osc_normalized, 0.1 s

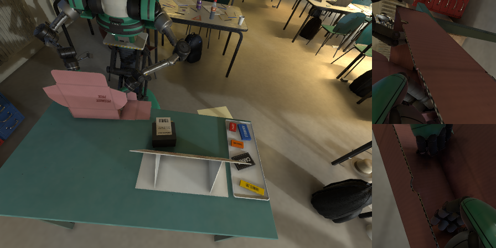R 509 -91 834, -5 -14 -99, 72 68 -14, 63, tips 15 8 124, 21 86 125, 4 86 126, -12 89 121, -28 89 109. L 573 114 805, 58 4 -81, -8 100 0, 0, tips 15 -41 124, 22 -53 126, 4 -52 125, -13 -50 121, -27 -50 109. Base. Camera 1220 448 1557, -62 6 -78, -7 99 13

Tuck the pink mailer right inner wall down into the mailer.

[-0.005, -0.025, -0.001, 0.005, 0.022, 0.088, -0.40, 0.000, -0.010, 0.000, 0.000, 0.010, 0.000, 0.000, 0.000, 0.000, 0.000, 0.000, 0.000, 0.000, 0.000, 0.000, 0.000, 0.000, 0.000, 0.000, 0.000, 0.000, 1.00, 0.000, 0.000, 0.000, 0.000, 0.000, 0.000, 0.000, 0.000, 0.000, 0.000, 0.000, 0.000, 0.000, 0.000, 0.000, 0.000, 0.000, 0.000]
